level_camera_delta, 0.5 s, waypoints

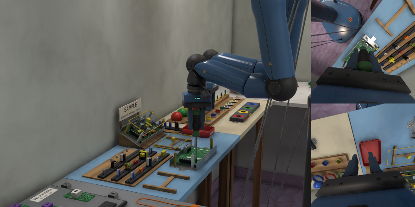R 239 525 2023, 0 100 0, -42 0 -91, 32. L 143 487 1609, 1 100 0, -100 1 -8, 31. Base. Camera 650, 0 24 97, 100 1 0

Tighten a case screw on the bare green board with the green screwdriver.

R500500500 L502500502500625500469 B500500500
